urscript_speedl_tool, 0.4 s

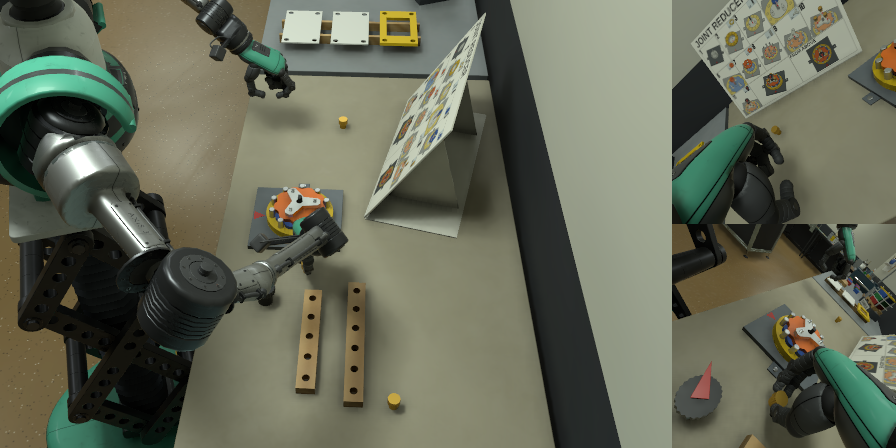R -55 1010 881, -1 100 2, -19 -3 98, 13, tips 15 33 124, 24 61 125, 6 62 125, -10 40 59, -21 40 53. L -144 951 1316, 1 100 0, -100 1 4, 11, tips 17 -28 106, 17 -66 108, 6 -44 74, -10 -40 66, -21 -39 59. Base. Camera 1051, 0 72 70, 100 0 0

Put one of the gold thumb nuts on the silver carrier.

speedl(in_tool([-0.042, 0.139, -0.059, -0.01, 0.04, -1.21]), a=5) # right
rq_move(255) # right
set_thumb([0.000, 0.000, 0.000]) # right
set_index([0.000, 0.000, 0.000]) # right
set_middle([0.000, 0.000, 0.000]) # right
set_ring([0.000, 0.002, -0.003]) # right
set_little([-0.001, 0.002, -0.002]) # right
speedl(in_tool([0.000, 0.000, 0.000, 0.00, 0.00, 0.00]), a=5) # left
rq_move(226) # left
set_thumb([0.000, 0.000, 0.000]) # left
set_index([0.000, 0.000, 0.000]) # left
set_middle([0.000, 0.000, 0.000]) # left
set_ring([0.000, 0.000, 0.000]) # left
set_little([0.000, 0.000, 0.000]) # left
set_base([0.000, 0.000, 0.000])
